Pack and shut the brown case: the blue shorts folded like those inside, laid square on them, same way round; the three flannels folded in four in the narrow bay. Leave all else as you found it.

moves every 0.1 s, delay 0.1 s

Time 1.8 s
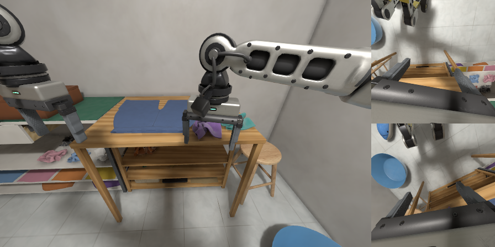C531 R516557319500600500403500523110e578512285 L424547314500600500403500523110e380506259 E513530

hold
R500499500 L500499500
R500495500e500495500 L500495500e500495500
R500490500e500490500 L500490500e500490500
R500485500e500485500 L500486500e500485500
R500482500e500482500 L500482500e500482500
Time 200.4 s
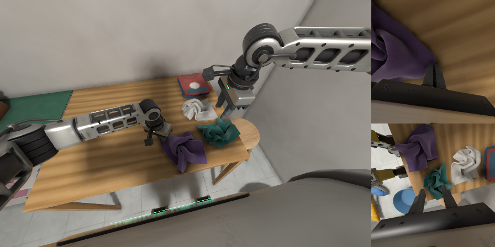C556 R531585322488599507481491598040e607527300 L472636321505600498407505536003e412565281 E488555

L488488504
L487487505
L481486507
L476485508500498501500
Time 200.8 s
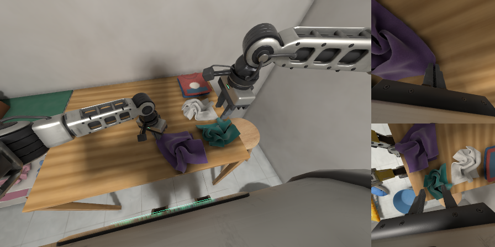C556 R531585322488599506481491598040e607527300 L467632323504600498407505537003e409562281 E488555

L474485509501497502500
L474485509501498502500
L474485508500498502500
L474484508500498502500
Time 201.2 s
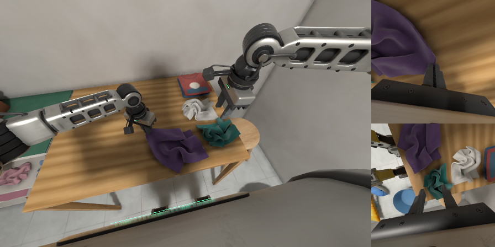C556 R531585322488599506481491598040e607527300 L455624327502600499406502534003e403558279 E488555

L474485508500498502500
L473487509501498501500
L472495508501498501500
L471505507500498501500
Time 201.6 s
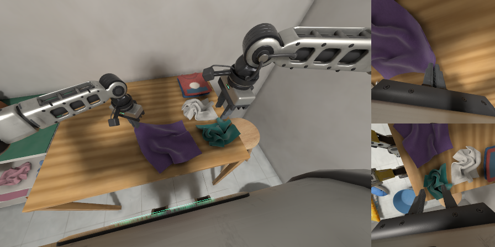C556 R531585322488599506481491598040e607527300 L443618331500600500405500531003e397554277 E488555

L471509508
L471509508500499500500e493497495
L471509507
L471509507
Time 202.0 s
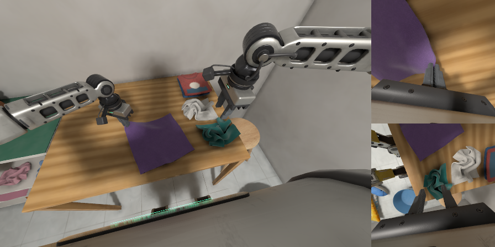C556 R531585322488599506481491598040e607527300 L432621333500600499404500529003e394553274 E488555

L471509507500499500500
L471509507
L471509507500499500500
L473508507
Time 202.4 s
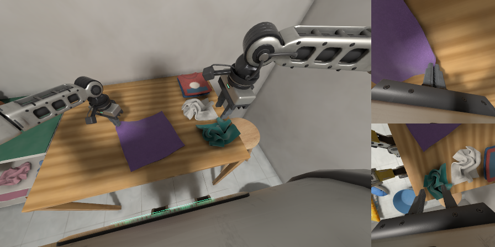C556 R531584322488599507481491598040e607527300 L417626337500600499404500528003e393553272 E488555

L484505504
hold
L500500500501499501500
hold
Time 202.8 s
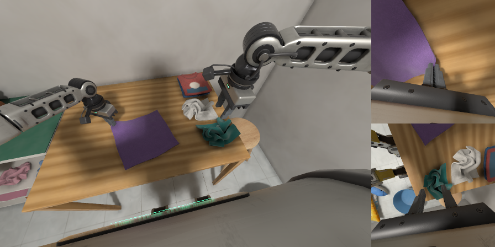C556 R531584322488599507481491598040e607527300 L411627338500600499404500528003e393554272 E488555

L500500500500500500500
hold
hold
R484508493500502501503
R467516486499504502504
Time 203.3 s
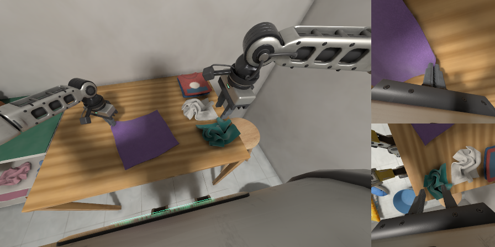C556 R530585322488599507482491598042e607527300 L411627339500600500404500527003e392554272 E488555

R461519484499505502500
R462518485499505502500
R462518484499505502500
R462519484499505502503e464509520
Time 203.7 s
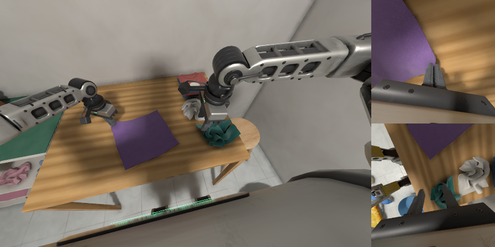C556 R515592315486599506488492599044e594531310 L411627339500600500404500527003e392553272 E488555

R462518484499505503500
R463518484499505503500
R463518485499505503500
R462518485499505502504
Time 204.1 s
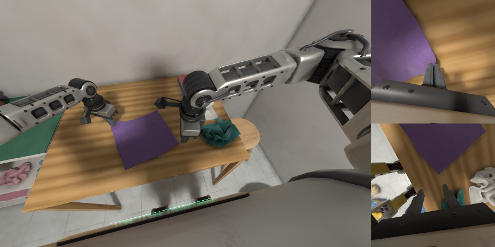C556 R496602307483598506497494600047e578537318 L411627339500600500404500527003e392554272 E488555

R462518484499505502500
R462518484499505503500
R462517486500505504500
R462515488501505505500
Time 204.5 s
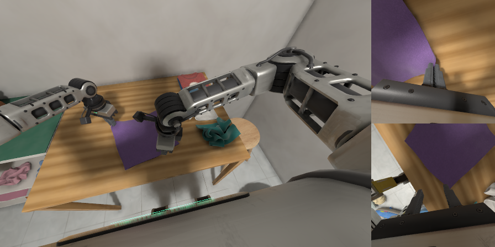C556 R481609301480598505504495600051e560545320 L411627339500600500404500527003e392554272 E488555

R462514488501505506500
R463514488501505506500
R463514488501505506500
R462514487501505506500e469513489
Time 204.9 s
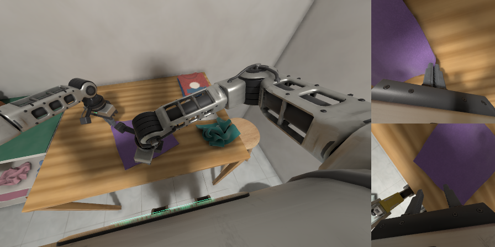C556 R464615296474596508513495599051e545553317 L411627339500600500404500527003e392553272 E488555

R462514488501505506500
R462514488502505506500
R463514488502505506500
R465514489501504506500
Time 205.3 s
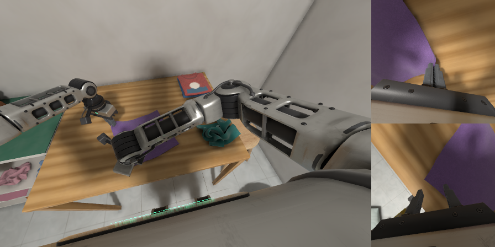C556 R445623290465593513522494597051e531560311 L411628338500600500404500527003e393554272 E488555

R479517493
R494520498
R500521501
R501520501
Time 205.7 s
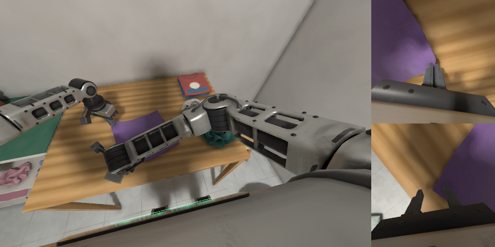C556 R437631287462591515525495597051e524565305 L411628339500600500404500527003e393554272 E488555

R500512500
hold
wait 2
R500501501
hold
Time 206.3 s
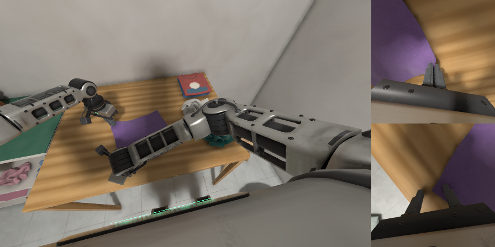C556 R437635287462591515525495597051e524568304 L411628339500600500404500527003e393554272 E488555

hold
R500501500
hold
hold
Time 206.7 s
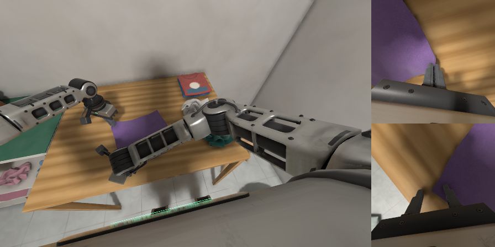C556 R437636288462591515525495597051e524568303 L411628339500600500404500527003e393554272 E488555

hold
R501500501500501500490
R501500502
R501501503500500500488
R501501504
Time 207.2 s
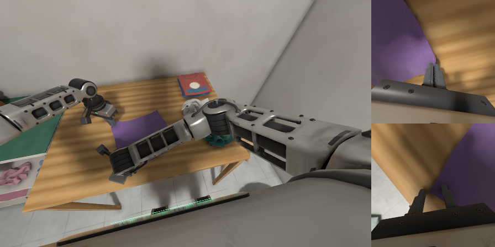C556 R437636288462591515525495597030e524568304 L411628339500600500404500527003e392554272 E488555

R501500504500500500490
R501501504
R501502503500500500490
R501502504
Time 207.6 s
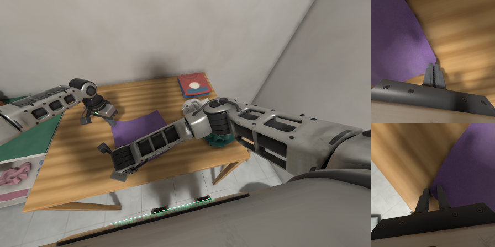C556 R438636290462591515525494597010e525568304 L411628339500600500404500527003e393554272 E488555

R501502503500500500495
R501502502500500500495
hold
hold
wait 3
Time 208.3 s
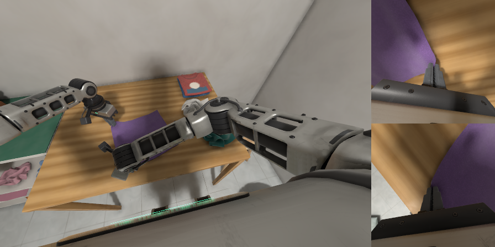C556 R438636291461591515525495597003e525568305 L411628339500600500404500527003e392554272 E488555

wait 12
R501503500
hold
hold
hold
R501502500
hold
hold
hold
hold
R500503500
hold
hold
R501502500
hold
hold
hold
R500503500
hold
hold
hold
R501502500
hold
hold
hold
hold
hold
R500503500
hold
hold
R501502500
hold
hold
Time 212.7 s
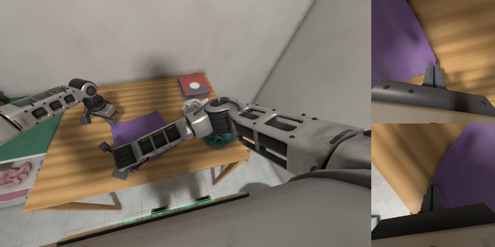C556 R438636291461591515525495597003e525568305 L411628339500600500404500527003e393554272 E488555

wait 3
R502495501499502499500 L502501500
R504487502498505499500 L504502501
R506482503497508500500 L507498502
R508481504497510500500 L508494503
